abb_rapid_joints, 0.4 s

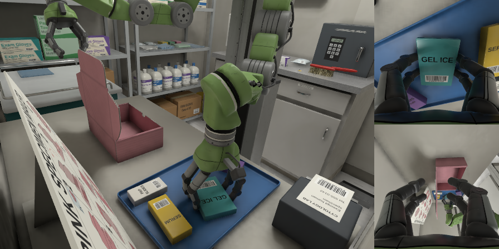R joints 12 29 51 36 142 160 -66, 620 -186 1130, 1 48 -88, -100 2 0, 44, tips 18 -30 146, 18 30 146, -18 30 147, -18 -31 146. L joints 24 19 11 75 131 133 -92, 516 388 899, 0 0 -100, 94 -34 0, 69, tips 18 44 147, 18 -41 147, -18 -42 146, -18 44 146. Torso joints 809. Base. Camera 823 639 1279, -59 -67 -46, -77 64 5
T_ROB_R: MoveAbsJ [11.7,29.1,50.6,35.8,142.0,159.6,-66.1], vmax, fine, tool0;
T_ROB_R: g_MoveTo 44.2;
T_ROB_R: Set_thumb [18.5,-29.9,146.5];
T_ROB_R: Set_index [18.4,30.3,146.3];
T_ROB_R: Set_middle [-18.4,29.9,146.6];
T_ROB_R: Set_ring [-18.4,-30.7,146.2];
T_ROB_L: MoveAbsJ [23.7,18.9,10.8,75.5,131.2,132.7,-92.5], vmax, fine, tool0;
T_ROB_L: g_MoveTo 69.2;
T_ROB_L: Set_thumb [18.4,43.8,146.6];
T_ROB_L: Set_index [18.4,-41.4,146.6];
T_ROB_L: Set_middle [-18.4,-41.6,146.4];
T_ROB_L: Set_ring [-18.4,43.5,146.4];
Set_torso [809.0];
Set_base [0.0,0.0,0.0];

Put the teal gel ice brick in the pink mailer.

T_ROB_R: MoveAbsJ [11.8,29.0,50.6,35.7,142.0,159.6,-66.2], vmax, fine, tool0;
T_ROB_R: g_MoveTo 43.9;
T_ROB_R: Set_thumb [18.2,-29.6,146.1];
T_ROB_R: Set_index [18.4,30.4,146.3];
T_ROB_R: Set_middle [-18.4,30.2,146.7];
T_ROB_R: Set_ring [-18.4,-30.4,146.1];
T_ROB_L: MoveAbsJ [22.5,16.4,17.0,77.8,122.6,144.4,-97.1], vmax, fine, tool0;
T_ROB_L: g_MoveTo 54.5;
T_ROB_L: Set_thumb [18.4,26.8,144.5];
T_ROB_L: Set_index [18.4,-14.2,141.6];
T_ROB_L: Set_middle [-18.4,-15.4,141.5];
T_ROB_L: Set_ring [-18.4,15.7,141.4];
Set_base [-0.1,-0.1,0.0];
